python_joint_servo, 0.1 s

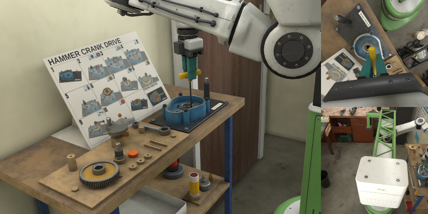R joints 68 109 105 96 -108 -74 -140, 121 -431 1016, 0 0 -100, 32 95 0, 15. Torso joints 409. Base. Camera 983 283 1376, -65 -65 -38, -68 73 -7
arm.servo_j([1.186, 1.895, 1.830, 1.670, -1.885, -1.293, -2.442])
arm.gripper.move(0.015)
torso.move(0.409)
base.move(0.000, 0.000, 0.000)

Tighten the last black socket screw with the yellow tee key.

arm.servo_j([1.187, 1.891, 1.835, 1.672, -1.878, -1.289, -2.458])
arm.gripper.move(0.000)
